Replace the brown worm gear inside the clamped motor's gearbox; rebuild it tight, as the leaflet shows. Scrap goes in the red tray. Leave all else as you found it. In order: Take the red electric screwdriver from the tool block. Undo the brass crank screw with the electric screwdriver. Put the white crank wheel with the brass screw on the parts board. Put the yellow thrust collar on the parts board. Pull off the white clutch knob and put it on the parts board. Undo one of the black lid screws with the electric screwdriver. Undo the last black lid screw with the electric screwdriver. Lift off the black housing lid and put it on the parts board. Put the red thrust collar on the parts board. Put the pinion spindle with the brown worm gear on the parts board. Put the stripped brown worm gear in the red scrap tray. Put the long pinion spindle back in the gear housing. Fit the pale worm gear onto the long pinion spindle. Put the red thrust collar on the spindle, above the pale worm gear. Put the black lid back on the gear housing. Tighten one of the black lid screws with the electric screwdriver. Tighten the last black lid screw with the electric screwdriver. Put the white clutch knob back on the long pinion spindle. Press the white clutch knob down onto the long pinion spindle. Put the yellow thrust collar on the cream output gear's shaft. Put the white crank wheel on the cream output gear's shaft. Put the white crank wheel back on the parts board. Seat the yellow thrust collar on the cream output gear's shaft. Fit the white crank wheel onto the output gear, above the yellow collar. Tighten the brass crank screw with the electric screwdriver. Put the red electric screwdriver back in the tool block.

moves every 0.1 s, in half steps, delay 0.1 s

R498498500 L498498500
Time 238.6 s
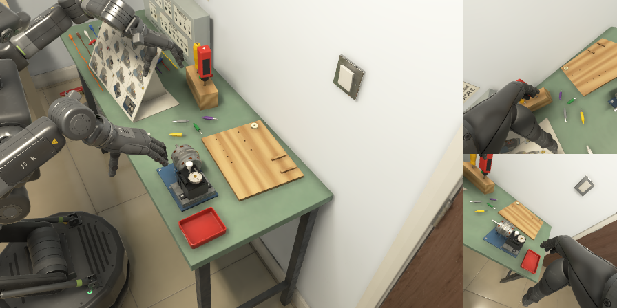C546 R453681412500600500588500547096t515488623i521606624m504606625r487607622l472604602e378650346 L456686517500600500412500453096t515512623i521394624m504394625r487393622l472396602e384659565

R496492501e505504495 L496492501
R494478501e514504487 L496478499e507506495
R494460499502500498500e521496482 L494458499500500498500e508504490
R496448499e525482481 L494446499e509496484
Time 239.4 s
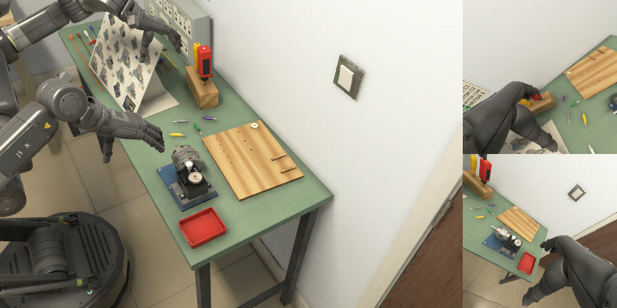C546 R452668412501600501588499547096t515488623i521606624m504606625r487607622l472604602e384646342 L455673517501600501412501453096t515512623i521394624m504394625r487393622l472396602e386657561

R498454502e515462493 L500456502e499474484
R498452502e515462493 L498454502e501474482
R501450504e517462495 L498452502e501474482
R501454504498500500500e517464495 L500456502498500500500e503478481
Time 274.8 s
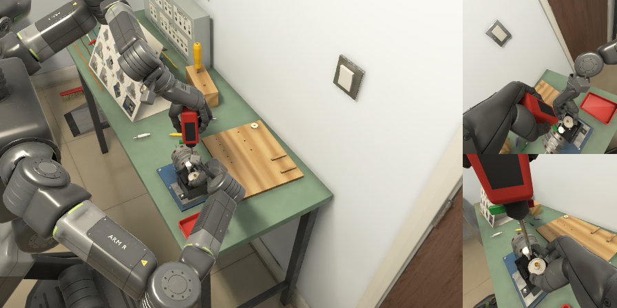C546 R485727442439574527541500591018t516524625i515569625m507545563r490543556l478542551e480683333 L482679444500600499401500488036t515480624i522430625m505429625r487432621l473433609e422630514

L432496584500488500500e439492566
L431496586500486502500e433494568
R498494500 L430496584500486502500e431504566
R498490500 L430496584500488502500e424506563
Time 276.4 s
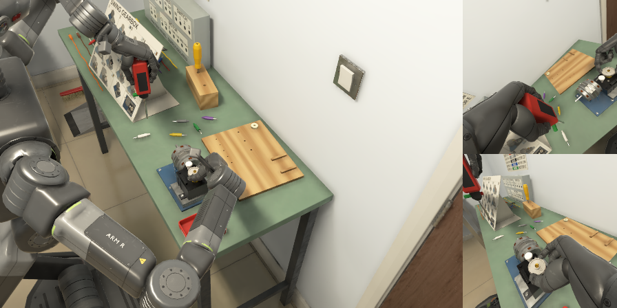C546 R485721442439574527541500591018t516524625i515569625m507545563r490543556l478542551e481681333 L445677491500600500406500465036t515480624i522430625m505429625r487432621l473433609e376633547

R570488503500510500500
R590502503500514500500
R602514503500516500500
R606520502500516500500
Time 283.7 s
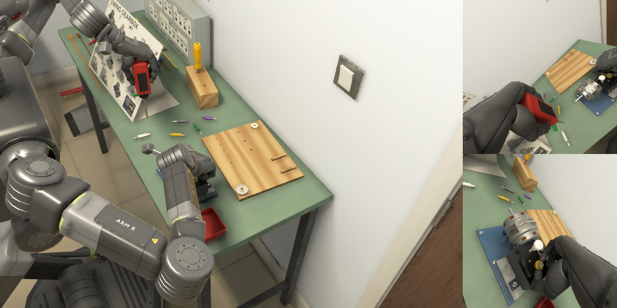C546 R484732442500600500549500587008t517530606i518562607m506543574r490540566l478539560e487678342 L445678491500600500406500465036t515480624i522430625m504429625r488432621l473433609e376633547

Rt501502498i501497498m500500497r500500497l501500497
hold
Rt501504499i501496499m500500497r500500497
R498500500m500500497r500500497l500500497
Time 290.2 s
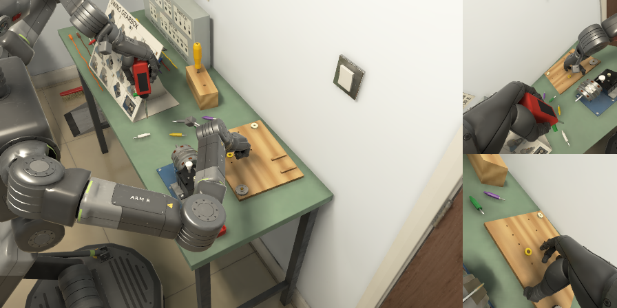C546 R510739471500600500563500578082t517495624i520602625m505580624r490540566l479539559e492684373 L445678491500600500406500465036t515480624i522430625m504429625r488432621l473433609e376633547

Rt498497499
hold
Rt500499500m500502500
R498494498t500508501i500493501m500496500
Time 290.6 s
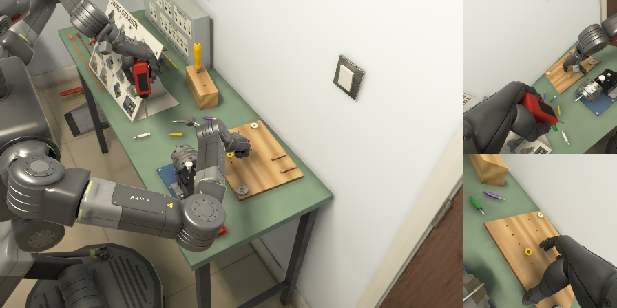C546 R510739471500600500563500578096t515488623i524605624m507606625r490540566l479539559e492684373 L445678491500600500406500465036t515480624i522430625m504429625r488432621l473433609e376633547

R493480493t500514501i500487501m500490500
R486462488500502500500t500513501i500485501m500487500
R477442484500504500500t500510500i500487500m500487500e507472484
R468426480500506500500t500505499i500487500m500487500e509466482
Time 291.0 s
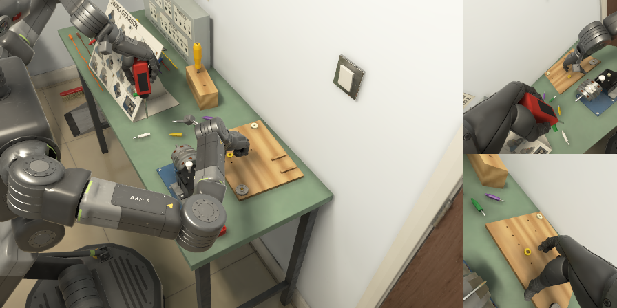C546 R509736470500600500563500577082t515499625i524593625m507597625r490540566l479539559e492682372 L445678491500600500406500465036t515480624i522430625m504429625r488432621l473433609e376633547

R454416470500508500500t500503498i500488500m500488500e508462478
R442416460500512500500t500508499i500488500m500488500
R426432451500520500500t500512500i500490500m500488500
R416454443498526500500t500513500i500495500m500489500
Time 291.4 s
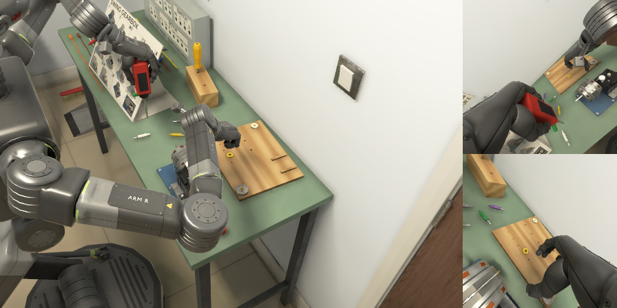C546 R501721465500600500568499574060t515506624i524578625m507582625r490540566l479539559e494676367 L445678491500600500406500465036t515480624i522430625m504429625r488432621l473433609e376633547

R414478441498530502500t500512500i500496500m500495500
R421490446498528502500t500501500i500499500m500501500e500502500
R435498457500524500500t501507499i499494499m500496499r500500499l500501499
R454500470500520500500t500500501i500499500m500498500r500500501l500501500
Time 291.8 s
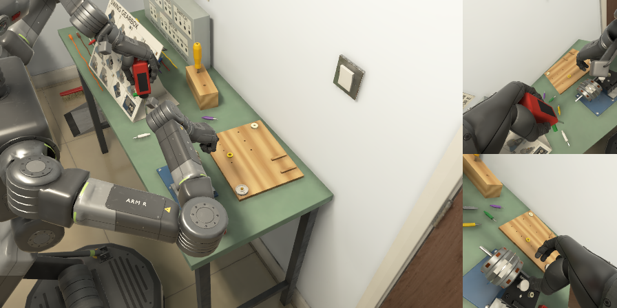C546 R485715454500600501580500560038t515519624i524572625m507573625r490540566l479539559e494675365 L445678491500600500406500465036t515480624i522430625m504429625r488432621l473433609e376633547

R472504483498514500500t500504500i500498500m500498500r500500501
R488506492t501515497i499495499m499494499r500500498l500500499
R498506498498502500500t500503499i500501500m500499500r500500499l500499500
Rt500499501i500503501m500501501r500499500
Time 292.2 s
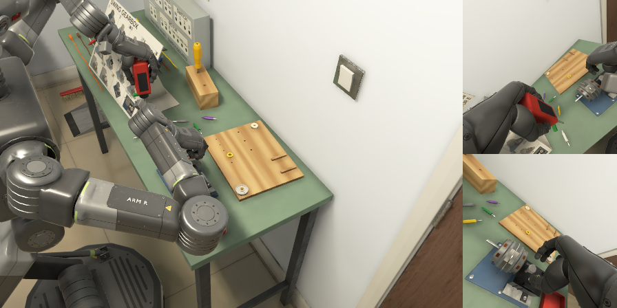C546 R479715450501600500586499552031t515524624i524568625m506571625r490540566l479540559e493677367 L445678491500600500406500465036t515480624i522430625m504429625r488432621l473433609e376633547

Rt499493502i501505501r500500501
Rr500500501
hold
R498502498
R497512496
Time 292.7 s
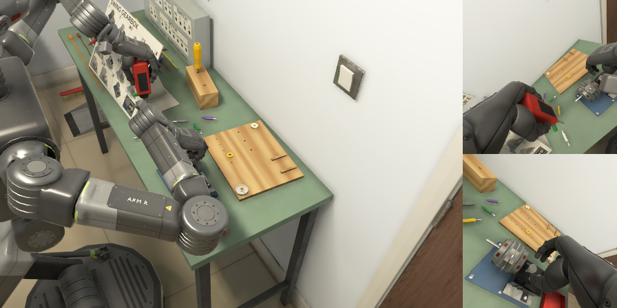C546 R479716450500600500586500551034t515523625i524571625m506571626r490540566l478539559e493677367 L445678491500600500406500465036t515480624i522430625m504429625r488432621l473433609e376633547

R495524497
R497528496
R498526498
R500518498
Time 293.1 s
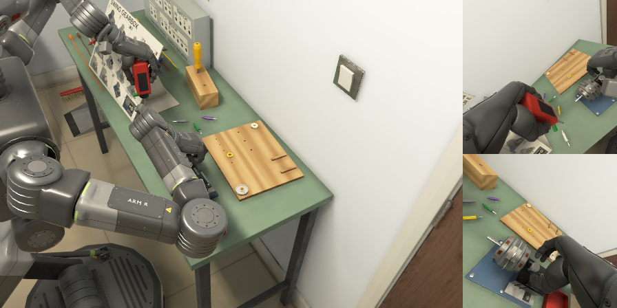C546 R479720450500600500586500551034t515523625i524571625m506571626r490540566l478539559e493679366 L445678491500600500406500465036t515480624i522430625m504429625r488432621l473433609e376633547

R498510498
hold
hold
Lt503461487i498522493r501505499
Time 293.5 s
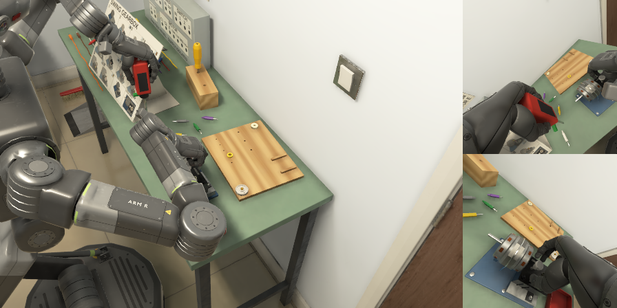C546 R479723450500600500586500551034t515523625i524571625m506571626r490540566l478539559e492681366 L445678491500600500406500465036t515480624i522430625m504429625r488432621l473433609e376633547

hold
Rt500504500i500497500m500497500
Rt500507500i500495500m500494500
Ri500495500
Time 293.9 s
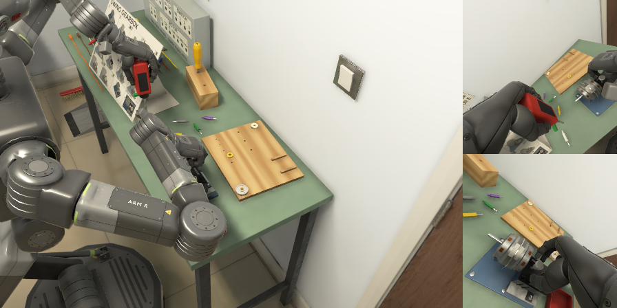C546 R479723450500600500586500551031t515524625i524570625m506570626r490540566l478539559e492681366 L445678491500600500406500465036t516480624i520430625m504430625r488432622l473433609e376633547

Rt500506500i500495500m500494500
Rt500505500i500495500m500494500
Rt500504500i500495500m500494500
Rt500505500i500494500m500494500
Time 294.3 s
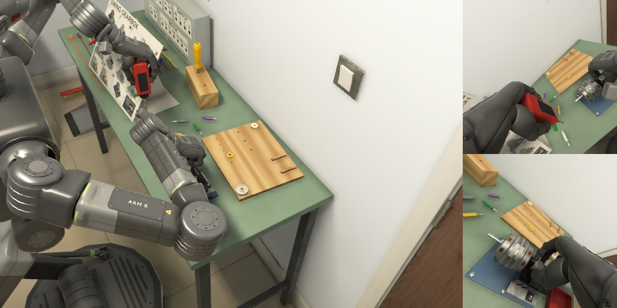C546 R479723450500600500586500551016t515532625i524564626m506562626r490540566l478539559e492681366 L445678491500600500406500465036t516480624i520430625m504430625r488432622l473433609e376633547

Rt500505500i500494500m500494500
Rt500505500i500494500m500494500
Rt500500499i499499499m500494499
Rt500504499i499498499m500498499
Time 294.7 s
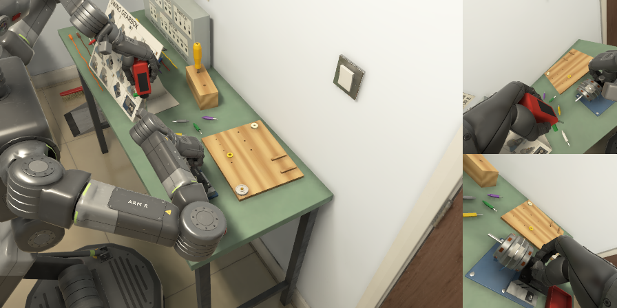C546 R479723450500600500586500551008t515534625i524558626m506557626r490540566l478539559e492681366 L445678491500600500406500465036t516480624i520430625m504430625r488432622l473433609e376633547

Rt501514496i498494498m499495497r500500499l501501499
Rt502523492i498490497m499492495r500500497l501501498 Lt501461486i500522493m500513495r501506498
Rt502520493l501501497
Rt502519493i498489496m500491496r500500497
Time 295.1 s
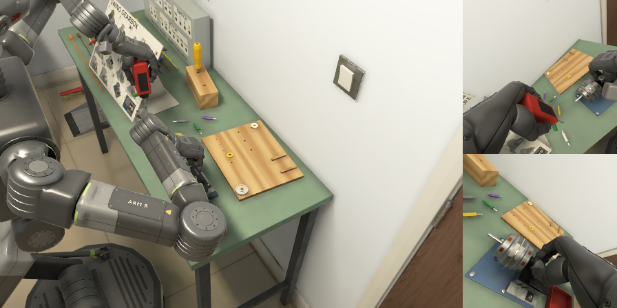C546 R479723450500600500586500551004t515538624i524558626m506555625r490540564l479539558e492681366 L445678491500600500406500465036t516480624i521430625m504430625r488433621l473433609e376633547

Ri498488496r500500497l500500498
Rr500500497l500500498
Rt501519493r500500497l500500498
Rt501520492r500500497l500501498
Rm499491496l500501498
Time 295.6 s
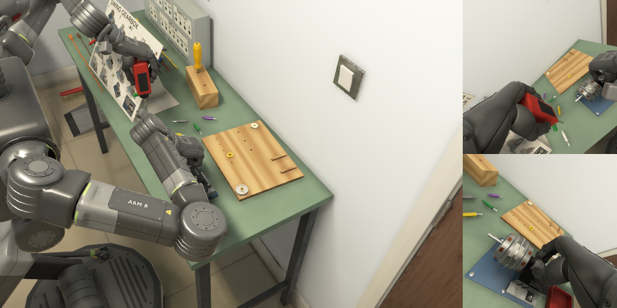C546 R479723450500600500586500551004t515538624i524558626m506554625r490540560l479540555e492681366 L445678491500600500406500465036t516480624i521430625m504430625r488433621l473433609e376633547

Ri497487495m499491495r500501497l500501498
Rt502521492l500501498
R498492498t502521491
Rt503522491r500501499l500501499
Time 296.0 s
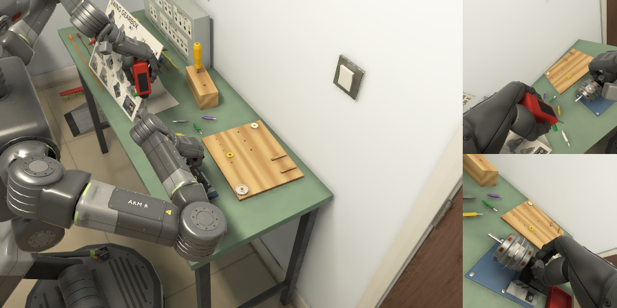C546 R479723450500600500586500551003t515538624i524558626m506554625r490541557l478541552e492681366 L445678491500600500406500465036t516480624i521430625m504430625r488433621l473433609e376633547

Ri498486495
Rt503522490i497486494m500491495r499502499
Rt503523490i497485494m500490495
hold
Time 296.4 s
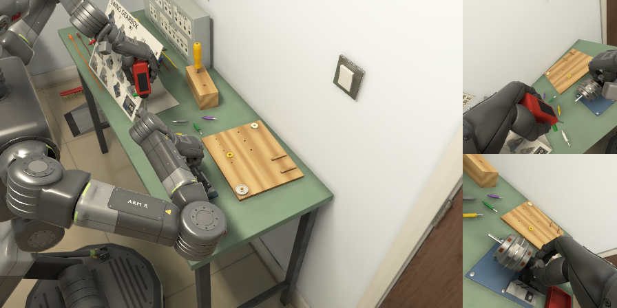C546 R479722450500600500586500551001t515539624i525557625m506554624r490542556l478542551e492680366 L445678491500600500406500465036t516480624i521430625m504430625r488433621l473433609e376633547

R500496498
R500488498
R500480498
R498476498 Lt500461486r501505499
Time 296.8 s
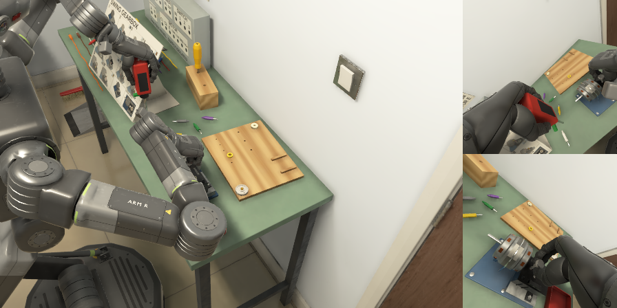C546 R479722450500600500586500551001t515539624i525557625m507554624r490543556l478542551e492680366 L445678491500600500406500465036t516480624i521430625m504430625r488433621l473433609e376633547

R498478498
R498478500e505484503
R500480500e505484503
R502482502500496500500
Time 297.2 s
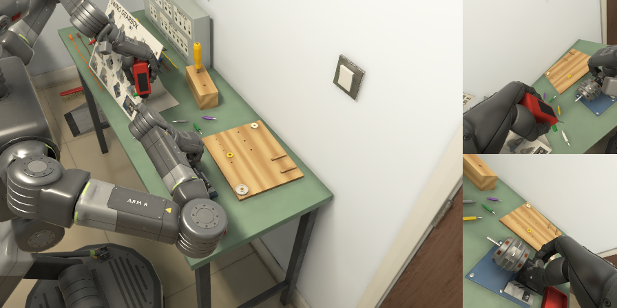C546 R479718450500600500586500551001t515539624i525557625m507554624r490543556l478542551e493678366 L445678491500600500406500465036t515480624i521430625m504429625r488432622l473433609e376633547

R515488505500494500500
R537492511500492500500
R559498519500492500500
R577498528500490500500
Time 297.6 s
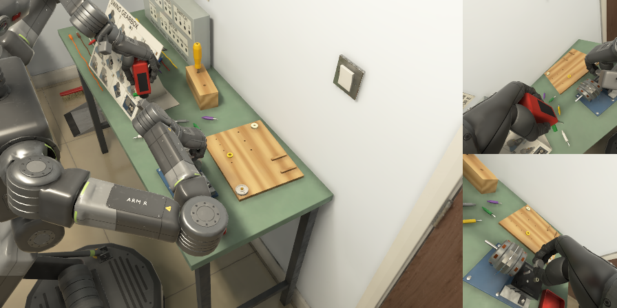C546 R482715451500600500584500554001t515539624i525557625m507554624r490543556l478542551e494676365 L445678491500600500406500465036t515480624i521430625m504429625r488432622l473433609e376633547

R588500534502488500500
R594502535502488500500t504522491m498491496e502490502
R592514536502490500500e502496510
R588532534502490500500e501504516
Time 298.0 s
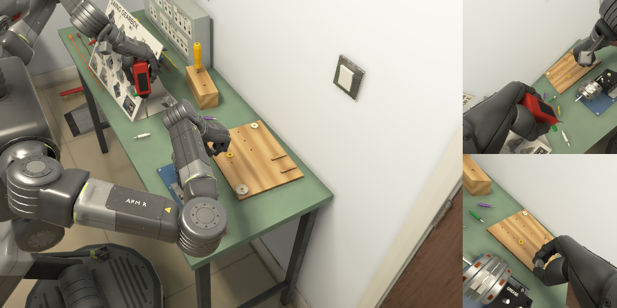C546 R499716457500600500580500560001t515539624i525557625m507554625r490543556l478542551e494674365 L445678491500600500406500465036t515480624i521430625m504429625r488432622l473433609e376633547

R577554530502492500500
R566572524
R550578519500498498500
R541578515500498498500
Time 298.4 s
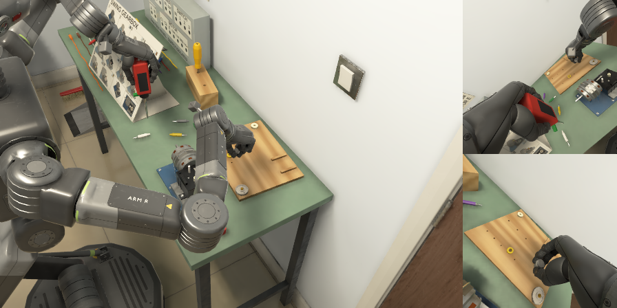C546 R515725464499600500577501564000t515539624i525557625m505552624r490543556l478542551e494677368 L445678491500600500406500465036t515480624i521430625m504429625r488432622l473433609e376633547

R531566513
R518554507
R507538503i496484493m500493496
R500522500
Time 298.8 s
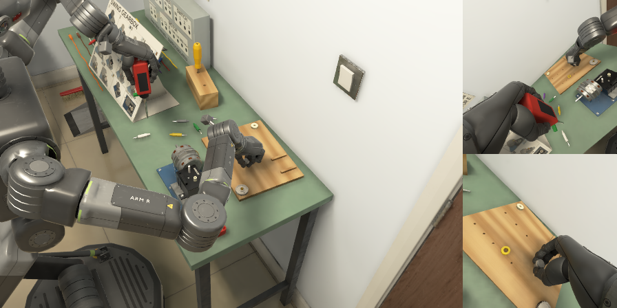C546 R522739467499600499576501565000t515539624i525557625m505552624r490543556l478542551e492683372 L445678491500600500406500465036t515480624i521430625m504429625r488432622l473433609e376633547

R498510498
hold
hold
hold
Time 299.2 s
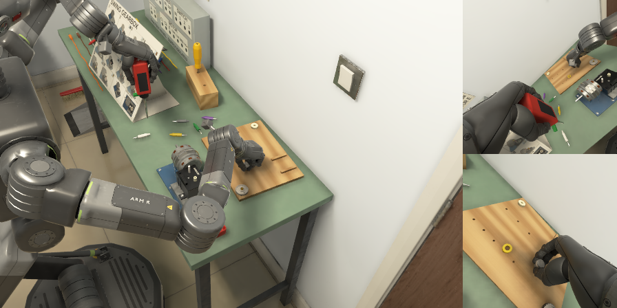C546 R522742467500600500576500565000t515539624i525557625m505552624r490543556l478542551e491685373 L445678491500600500406500465036t515480624i521430625m504429625r488432622l473433609e376633547

hold
hold
R500498498t505522490m500495497
hold
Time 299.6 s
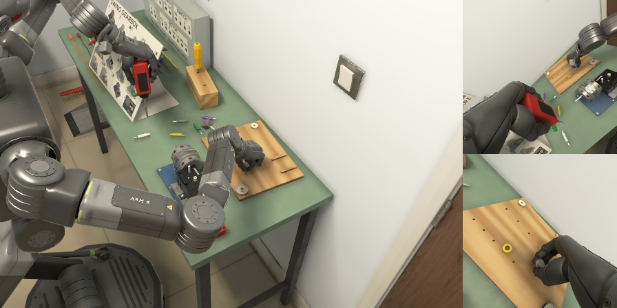C546 R522742467500600500576500565000t514540624i525557625m505552624r490543556l478542551e491685373 L445678491500600500406500465036t515480624i521430625m504429625r488432622l473433609e376633547

hold
Rt502511496i498491497m500497499
Rt500499500i500499500m500499500
Rt500499500i500501500m500501500
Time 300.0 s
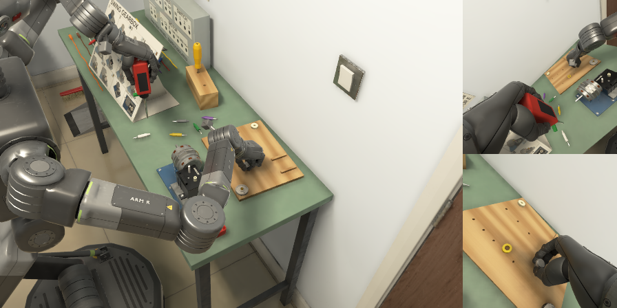C546 R522742467500600500576500565000t515540623i525557625m505552624r490543556l478542551e491685372 L445678491500600500406500465036t515480624i521430625m504429625r488432622l473433609e376633547

Rt500499500i499502500m500501500 Lt502462486i500521493r500506498
R500500500t500499500i499502500m500502500
Rt500498500i500503500m500503500
Rt500491500i500509500m500512500r500500503l501498502
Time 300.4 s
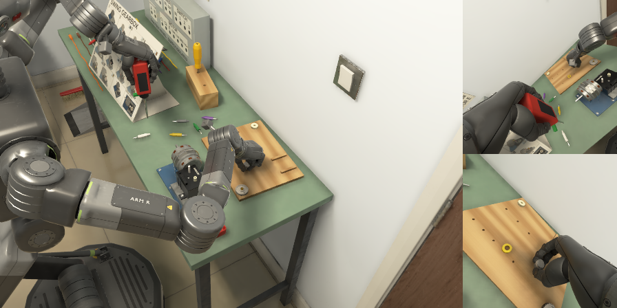C546 R522742467500600500576500565005t515537624i525559625m505554624r490543556l478542551e491685373 L445678491500600500406500465036t515480624i522430625m504429625r487432622l473433609e376633547

Rt500485500i500517499m500519500r500499504l500499503
Rt500481500i500522499m501524500r500498507l501498506
R498498498t501476500i498527498m501520501l500499503
Rt501476499i499513500m501513501r500501504
